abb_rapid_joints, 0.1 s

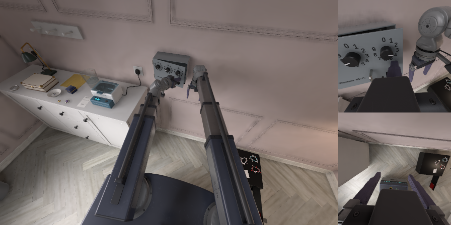R joints -16 151 177 0 -90 16, 749 36 903, 0 0 -100, 0 -100 0, 80. L joints 8 43 42 52 -35 -57, 740 157 1057, 88 -33 -35, -35 -94 0, 0. Torso joints 652. Camera 34 22 1596, 60 17 -78, 28 -96 0
T_ROB_R: MoveAbsJ [-16.4,151.0,177.2,-0.1,-90.0,16.5], vmax, fine, tool0;
T_ROB_R: g_MoveTo 80.0;
T_ROB_L: MoveAbsJ [7.7,43.1,42.3,51.6,-34.5,-57.0], vmax, fine, tool0;
T_ROB_L: g_MoveTo 0.0;
Set_torso [652.0];

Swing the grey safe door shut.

T_ROB_L: MoveAbsJ [6.3,47.6,46.9,48.2,-32.0,-52.9], vmax, fine, tool0;
